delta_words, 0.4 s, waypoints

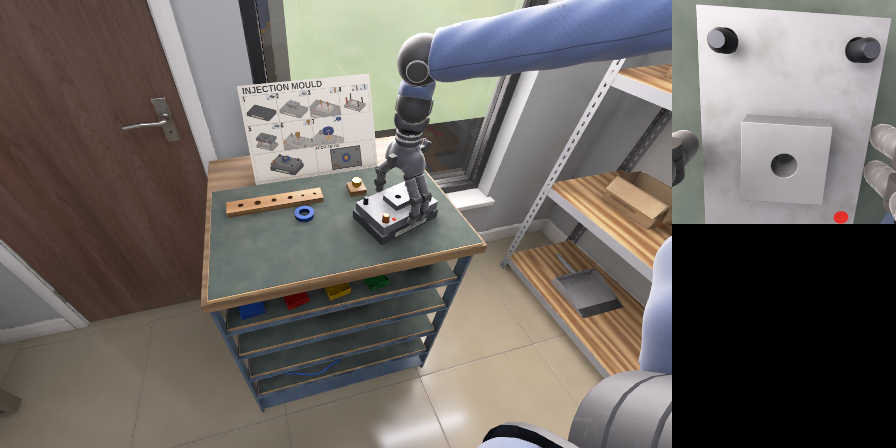R 164 544 664, -1 100 0, 55 0 -84, 128, tips 0 -76 177, 15 74 178, -15 74 179. Camera 619, 0 69 72, 100 0 0

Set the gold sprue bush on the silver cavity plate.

R up 21 tipaway 0 open 3t500498500i500501500m500501500
